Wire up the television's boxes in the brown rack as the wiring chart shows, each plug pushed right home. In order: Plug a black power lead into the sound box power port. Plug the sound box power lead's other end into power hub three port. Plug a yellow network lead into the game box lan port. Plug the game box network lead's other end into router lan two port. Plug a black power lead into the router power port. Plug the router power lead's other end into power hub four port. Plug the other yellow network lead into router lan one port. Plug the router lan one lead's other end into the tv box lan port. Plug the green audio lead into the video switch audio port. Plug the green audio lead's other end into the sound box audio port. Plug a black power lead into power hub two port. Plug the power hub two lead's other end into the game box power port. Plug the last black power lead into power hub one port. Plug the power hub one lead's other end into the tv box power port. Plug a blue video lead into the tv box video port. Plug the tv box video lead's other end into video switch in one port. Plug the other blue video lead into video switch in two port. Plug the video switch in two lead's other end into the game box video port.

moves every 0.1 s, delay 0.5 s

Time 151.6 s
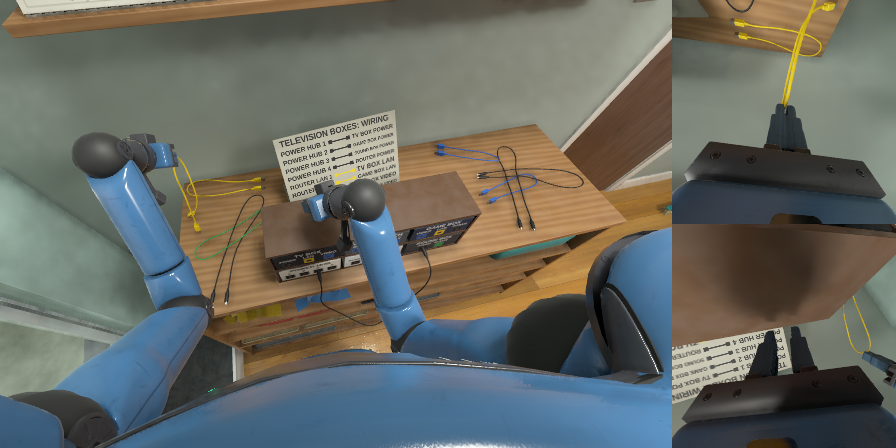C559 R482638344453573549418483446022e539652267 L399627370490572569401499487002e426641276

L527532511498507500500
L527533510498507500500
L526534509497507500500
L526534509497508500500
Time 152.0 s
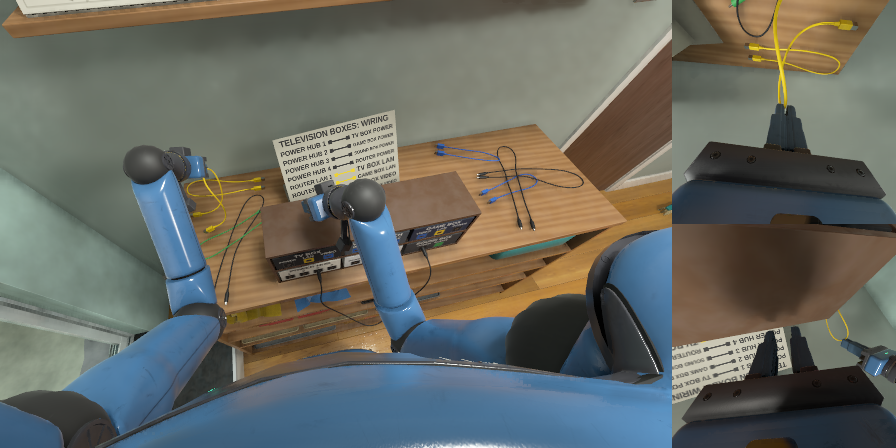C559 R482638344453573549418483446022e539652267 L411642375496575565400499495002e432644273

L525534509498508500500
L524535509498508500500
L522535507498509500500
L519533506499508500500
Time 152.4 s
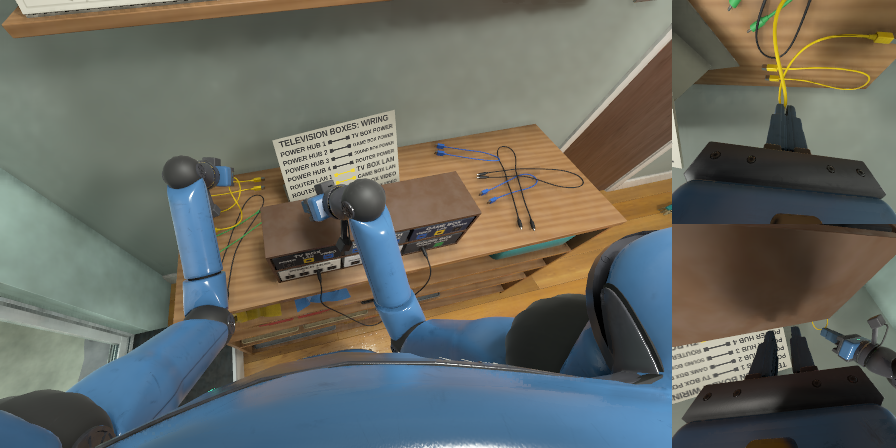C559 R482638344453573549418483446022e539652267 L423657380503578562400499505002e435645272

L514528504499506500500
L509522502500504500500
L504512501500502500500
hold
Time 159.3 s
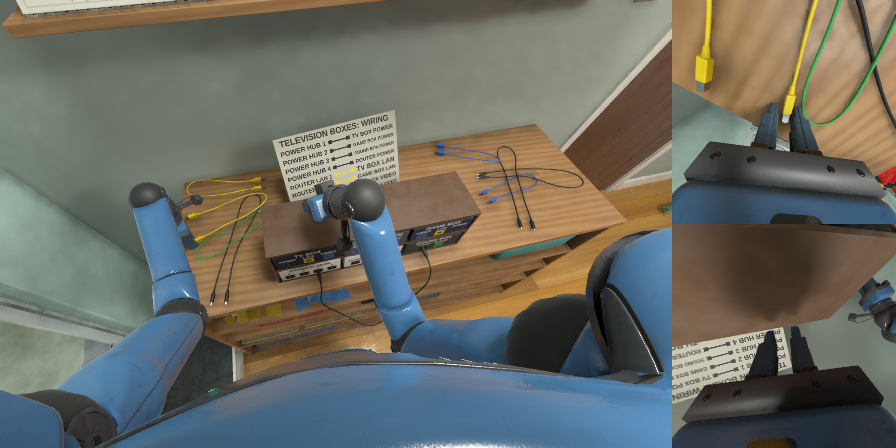C559 R482638344453573549418483446022e539652267 L385691344500600500561500421021e421641274

hold
hold
hold
R500500500500500500507 L500488500
L501475501501501500500
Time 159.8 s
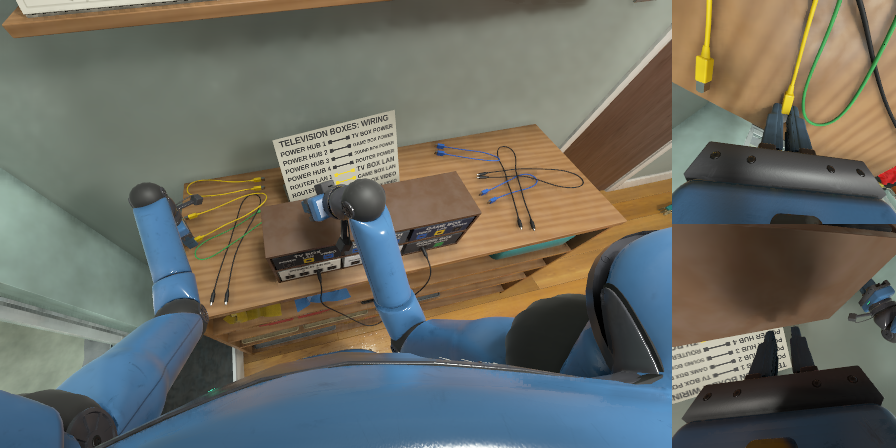C559 R482638344453573549418483446022e539652267 L385691344500600500561500421010e421641274

L504464503504506500500
R501499500 L510457504508511499500
L516457504512517499500
R500499499 L520461503515522500500
R498500499 L522466502517525501500
R495500499499499501500 L523470501517525502500
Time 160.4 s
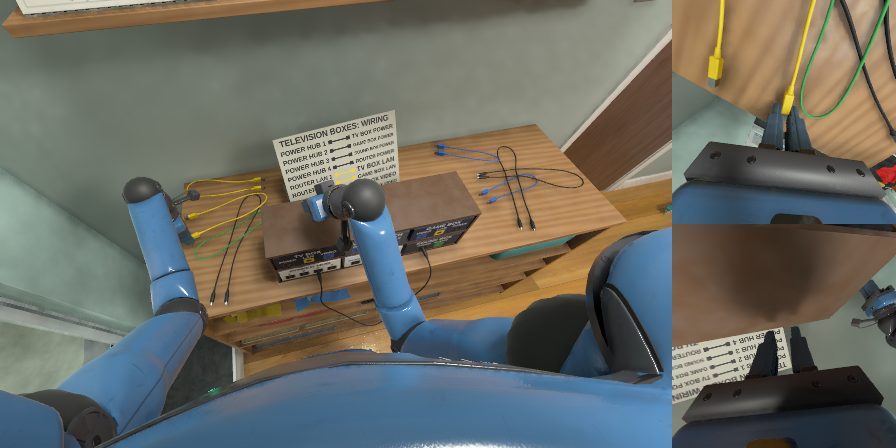C559 R482638344453573549418483446022e539652267 L386681345500600503558502418010e421641274

R490499499499497503500 L523474500517525502500
R485498499500496504500 L523477500516525503500
R479498499500494504500 L523480500516525503500
R475498498499493505500 L523482499517525503500
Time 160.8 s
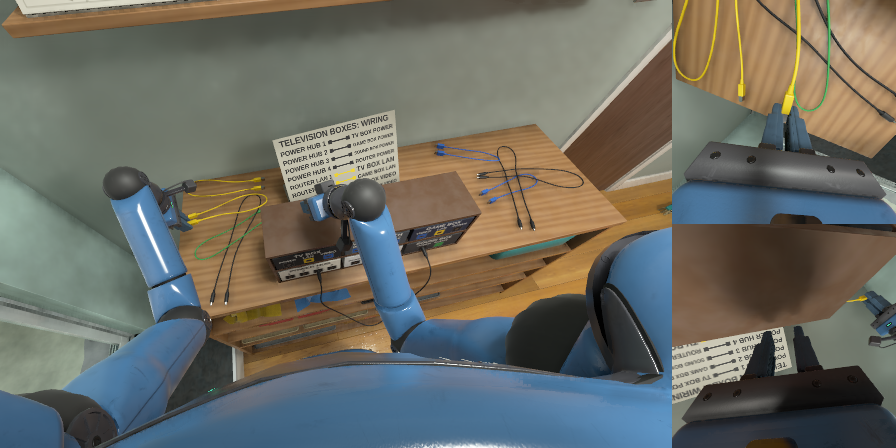C559 R482638344453573549418483446029e538652267 L394664346503597524531522407010e424644269

R472497496499493507500 L522483499517524504500
R469496494498492508500 L522483499518524504500
R467495493498491509500 L523483498519523504500
R465494492498491509500 L522482498519522505500
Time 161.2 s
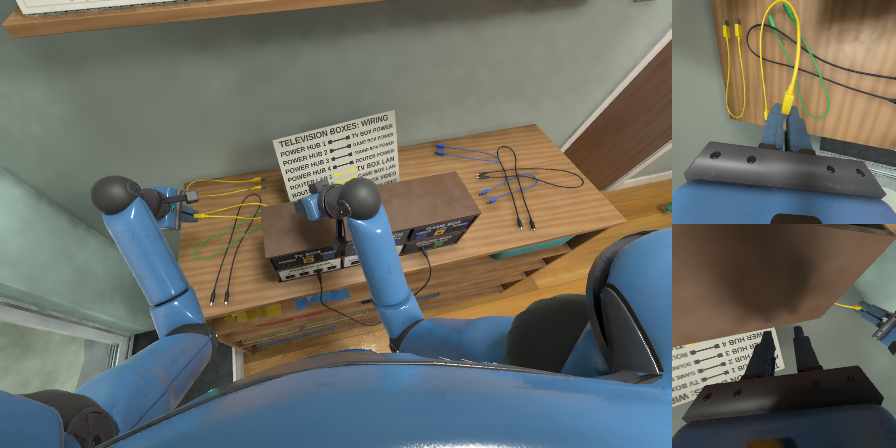C559 R475637344446571545422478441029e537652269 L404653346512589544494545411010e427647262

R464493490497491510500 L521481498520521505500
R465492489496491510500 L520482497520519505500
R469492490496492509500 L518483496518516505500
R474493491497493508500 L515484496516513504500
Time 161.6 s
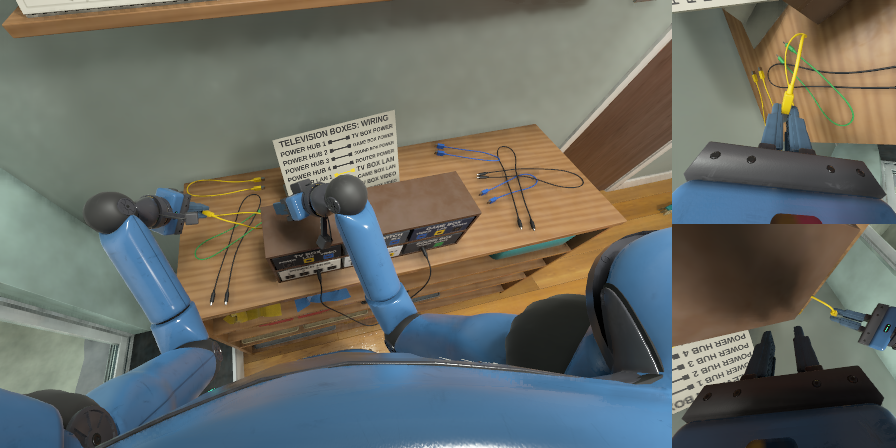C559 R462636342433565536433468433029e535651271 L414646346526575560461565435010e430650255

R480494492497495507500 L512487496513510503500
R486495494498497505500 L509489497510507502500
R493497497499498503500 L505494498506504501500
hold
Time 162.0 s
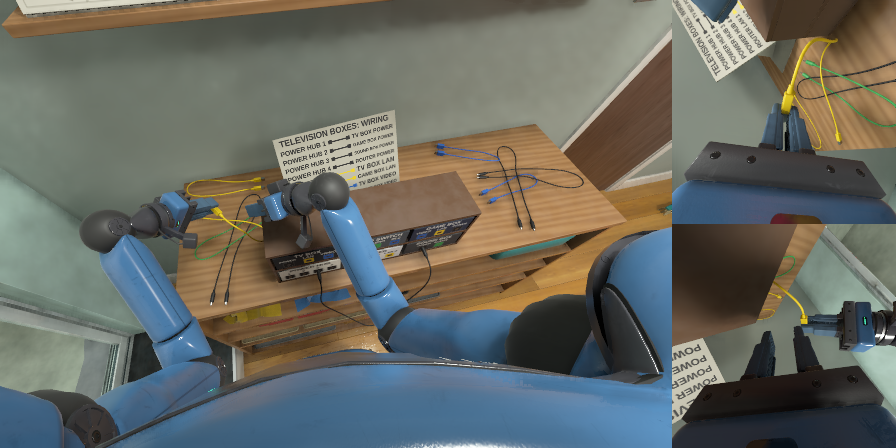C559 R447633337421557524447456427029e531649274 L423638345539559571441575470010e433652249

R500500500
hold
R498501500
R490506501
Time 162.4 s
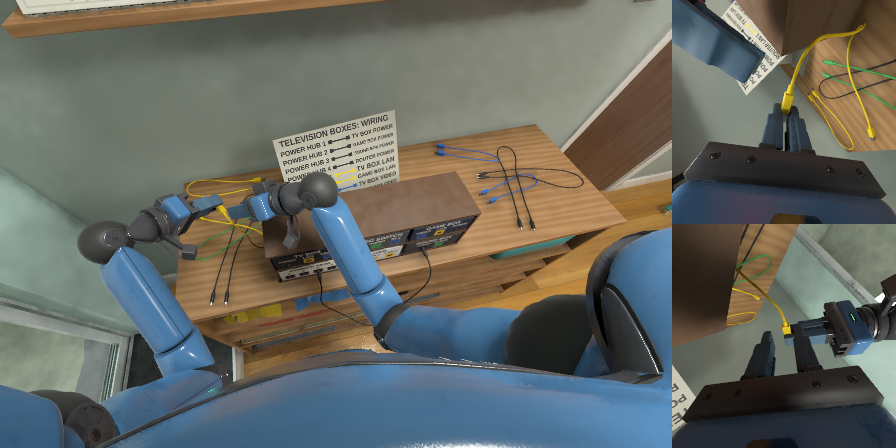C559 R440631335416551517455450426029e529649275 L427633343545549574436576489010e434653246

R481511502501500500500
R480513503
R482511503
R488507503
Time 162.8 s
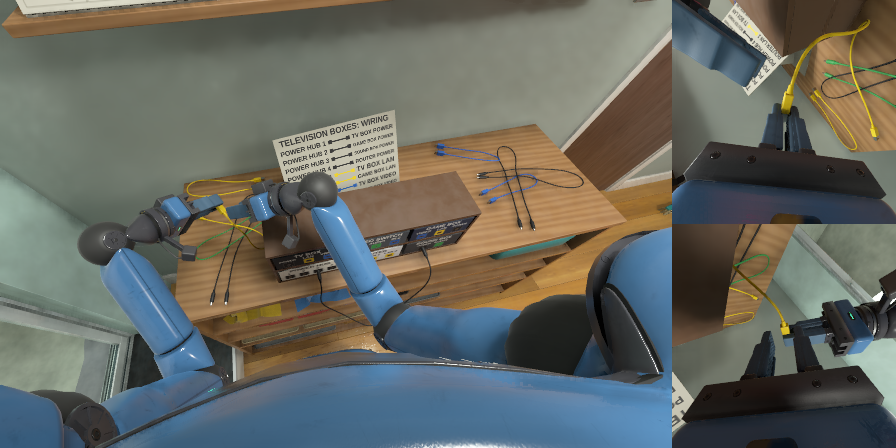C559 R440631335416551517455450426029e529649274 L427634343545549574436576489010e434653246

R493504501
R497502500
hold
hold
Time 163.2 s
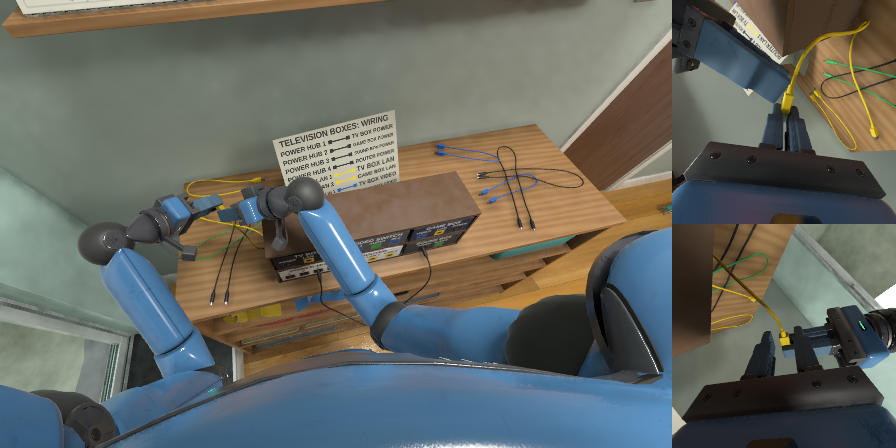C559 R432636336416551518455451426029e527648275 L427634343545549574436576489010e434653246

R500500500500500499471
hold
hold
hold
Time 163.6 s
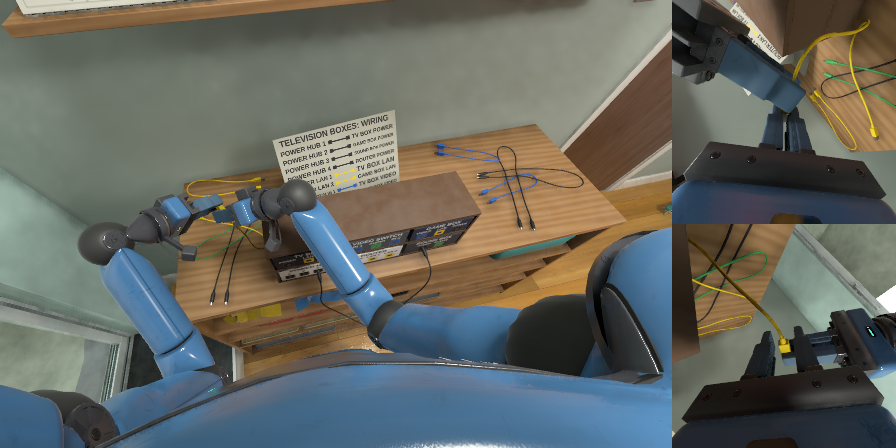C559 R429637336416551518455451426029e526648275 L427634343545549574436576489010e434653246

hold
hold
hold
hold
L500500500500500500514
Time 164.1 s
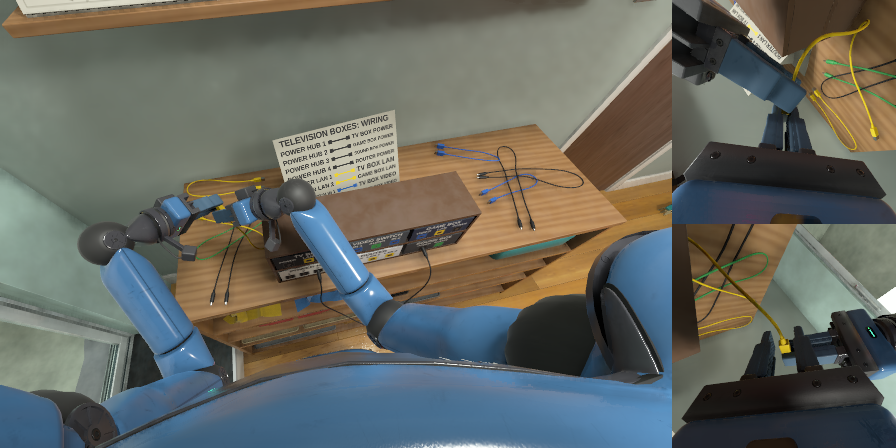C559 R429638336416551518454451426022e526648275 L427634343545549574436576489010e434653246

hold
hold
hold
hold
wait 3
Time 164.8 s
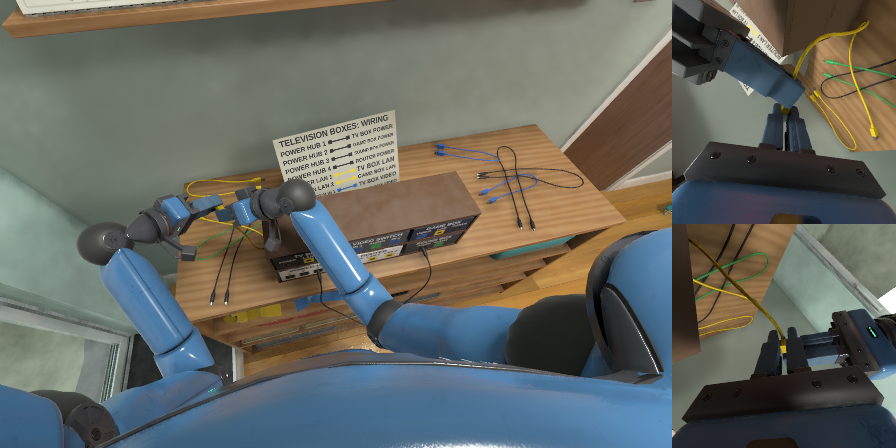C559 R429638336416551518454451426013e526648275 L427634343545549574436576489015e434653246

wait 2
L498497497
L496494493
L492491487
L489488482
L491489484
L496494492
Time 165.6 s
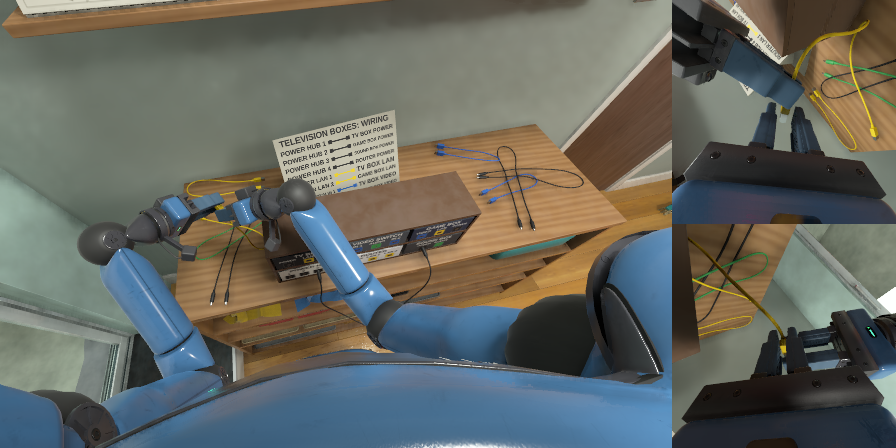C559 R429638336416551518455451426013e526648275 L426633343545549574436576489024e434653246

L499499498
hold
hold
hold
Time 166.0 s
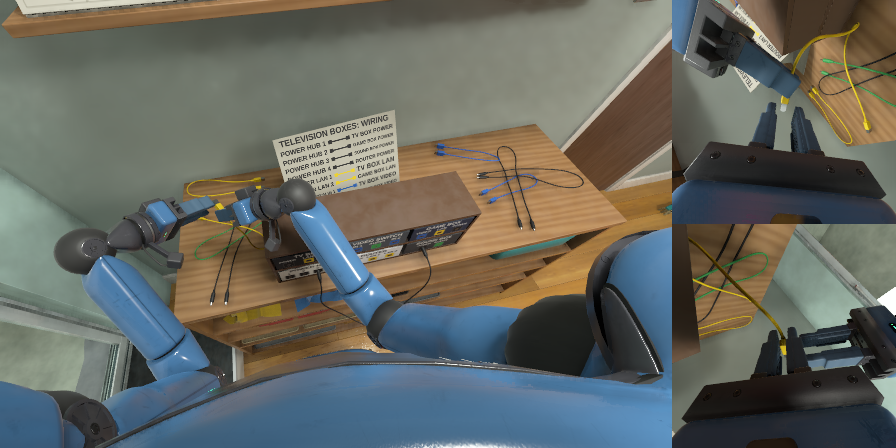C559 R429638336416551518455451426013e526648275 L423629336545549574436576489024e433653245

R505499499501504498500 L499498498500500500497
R511499498501508494500 L496498498499499500507
R519500498501513491500 L489504502495497500500
R525499498501516489500 L481513510491493500500
R529498500501517489500 L471523521486489500500
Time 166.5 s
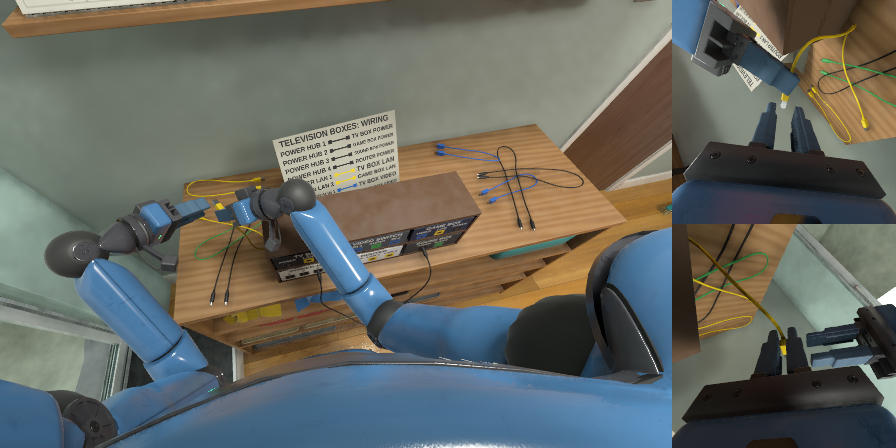C559 R429638336416551518455451426013e526648275 L422629336545549574436576489024e432653245

R530499501501516490500 L465530528482485501500
R529500501501515491500 L463533531479483502500
R527499500500513492500 L464534531478481503500
R525498499500512494500 L467535529479480505500
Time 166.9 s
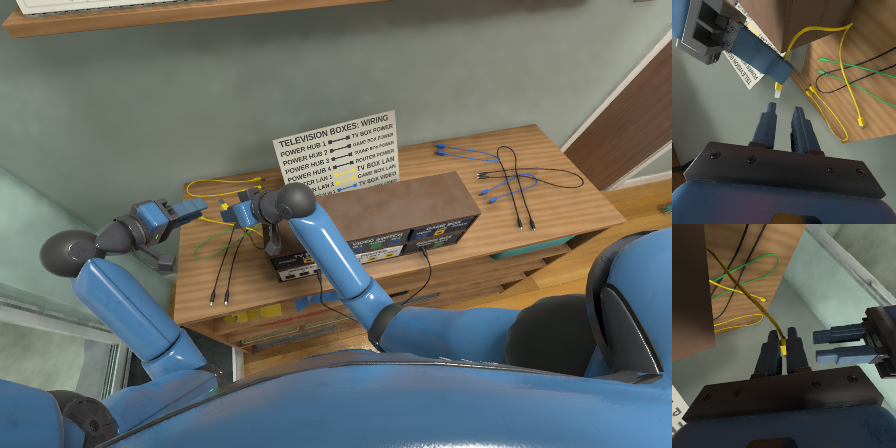C559 R436637336425559530440457433013e526649272 L419630337543553573437575483021e430652248

R523499498500511495500 L470536526479480508500
R519499498500509496500 L474536523480480510500
R515498499500507497500 L479536521481480513500
R510498500500505498500 L484537518483482516500
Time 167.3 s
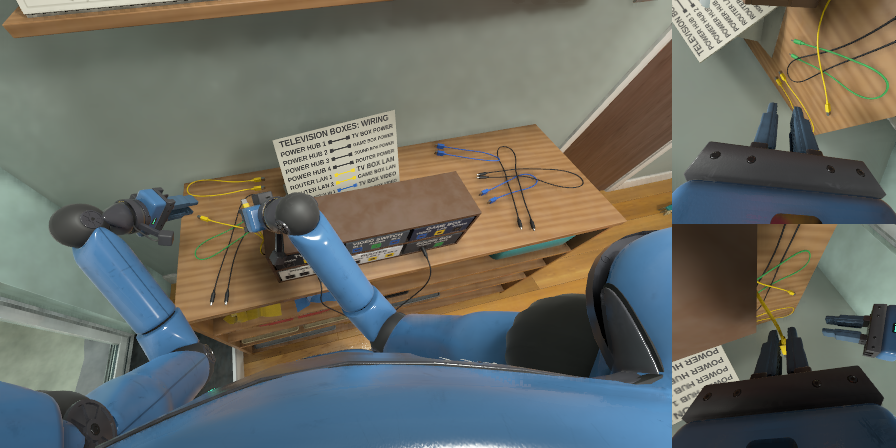C559 R449637336443568547420468449013e527650269 L404643349527573563443565449021e424647260

R507499500500503498500 L488535515485485518500
L493530511487489518500
L497523508490493518500
L499515506493496515500
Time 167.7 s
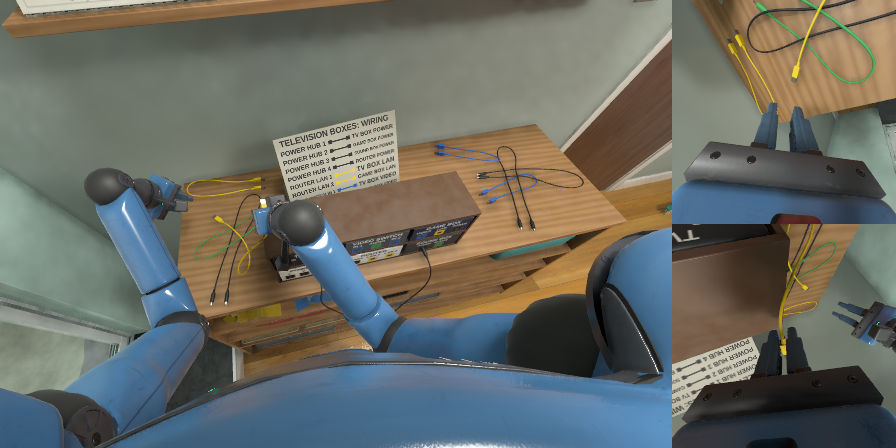C559 R458636335455571554412474461013e528650267 L391659360501591542458538418021e423642273

L500510504496498511500
L500504503498499506500
hold
L500500500
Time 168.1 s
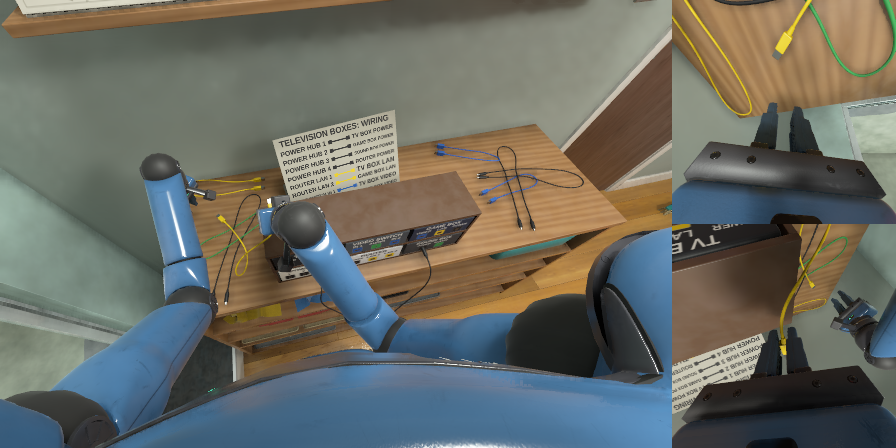C559 R460636335459572556410476465013e528650267 L387674366471594518470509405021e428638282

hold
hold
hold
L507500500500506500503
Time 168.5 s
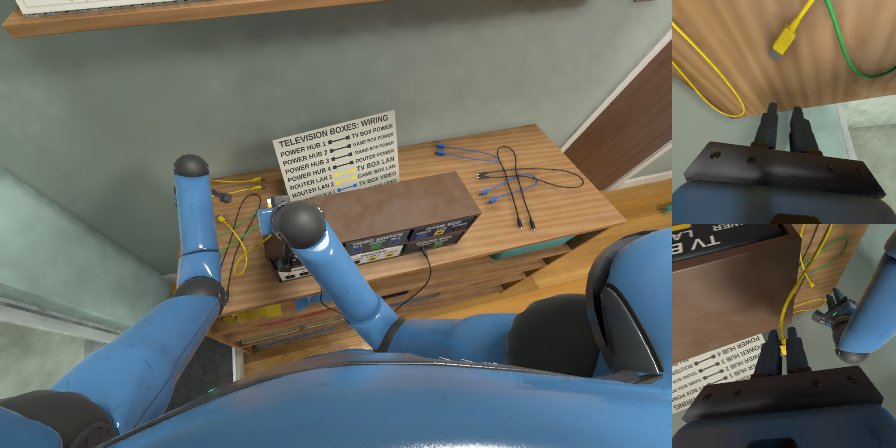C559 R460636335459572556410476465013e528650267 L386677368458590512472500404021e430637284

L515501499500511500500
L523501498500515500500
L527500498500519500500
L527499497501520500500
